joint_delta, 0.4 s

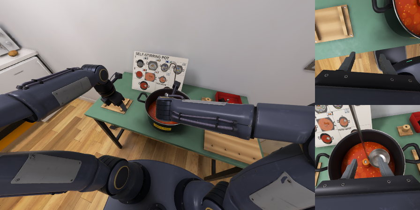R joints -41 23 18 112 -74 60 103, 425 32 190, 74 -3 -67, -9 -99 -6, 53. L joints -1 -9 -5 112 -18 67 -20, 350 299 171, 16 -6 -99, -34 -94 1, 62. Torso joints 433. Base. Camera 47 19 611, 63 15 -77, 23 -97 0

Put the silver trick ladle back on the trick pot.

R426445549531578588523516 B500500500
